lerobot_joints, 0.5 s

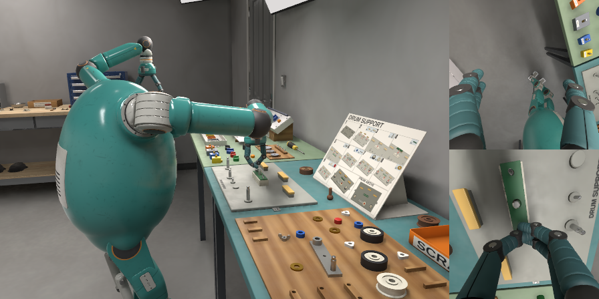R joints 82 25 -64 73 -103 96 87, 501 -27 57, -2 -5 -100, -90 43 0, 0, tips 0 8 136, 12 -2 141, -12 1 143. L joints 101 121 -72 101 -70 111 -44, 258 542 330, 1 2 -100, 65 -76 -1, 126, tips 0 75 145, 12 -74 147, -12 -74 147. Torso joints 488. Base. Camera -294 -1164 469, 48 84 -24, 86 -50 -2
{"right_j1.pos": 82.3, "right_j2.pos": 25.2, "right_j3.pos": -63.8, "right_j4.pos": 72.8, "right_j5.pos": -103.0, "right_j6.pos": 96.1, "right_j7.pos": 87.2, "right_grip.pos": 0, "right_thumb_x.pos": 0.0, "right_thumb_y.pos": 8.2, "right_thumb_z.pos": 135.9, "right_index_x.pos": 11.5, "right_index_y.pos": -2.0, "right_index_z.pos": 141.3, "right_middle_x.pos": -11.5, "right_middle_y.pos": 0.9, "right_middle_z.pos": 142.7, "left_j1.pos": 101.2, "left_j2.pos": 121.0, "left_j3.pos": -72.1, "left_j4.pos": 101.2, "left_j5.pos": -69.7, "left_j6.pos": 111.4, "left_j7.pos": -43.5, "left_grip.pos": 100, "left_thumb_x.pos": 0.0, "left_thumb_y.pos": 75.1, "left_thumb_z.pos": 145.4, "left_index_x.pos": 11.5, "left_index_y.pos": -74.0, "left_index_z.pos": 146.6, "left_middle_x.pos": -11.5, "left_middle_y.pos": -74.0, "left_middle_z.pos": 146.6, "t1.pos": 488.5, "forward.pos": 0.0, "left.pos": 0.0, "turn_left.pos": 0.0}

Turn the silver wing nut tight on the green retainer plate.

{"right_j1.pos": 82.4, "right_j2.pos": 25.2, "right_j3.pos": -63.8, "right_j4.pos": 72.1, "right_j5.pos": -103.3, "right_j6.pos": 95.8, "right_j7.pos": 86.9, "right_grip.pos": 0, "right_thumb_x.pos": 0.0, "right_thumb_y.pos": 9.3, "right_thumb_z.pos": 137.5, "right_index_x.pos": 11.5, "right_index_y.pos": -10.5, "right_index_z.pos": 141.0, "right_middle_x.pos": -11.5, "right_middle_y.pos": -8.9, "right_middle_z.pos": 140.8, "left_j1.pos": 101.1, "left_j2.pos": 120.7, "left_j3.pos": -72.1, "left_j4.pos": 101.1, "left_j5.pos": -69.7, "left_j6.pos": 111.4, "left_j7.pos": -43.4, "left_grip.pos": 100, "left_thumb_x.pos": 0.0, "left_thumb_y.pos": 75.1, "left_thumb_z.pos": 145.4, "left_index_x.pos": 11.5, "left_index_y.pos": -74.0, "left_index_z.pos": 146.6, "left_middle_x.pos": -11.5, "left_middle_y.pos": -74.0, "left_middle_z.pos": 146.6, "t1.pos": 488.4, "forward.pos": 0.0, "left.pos": 0.0, "turn_left.pos": 0.0}
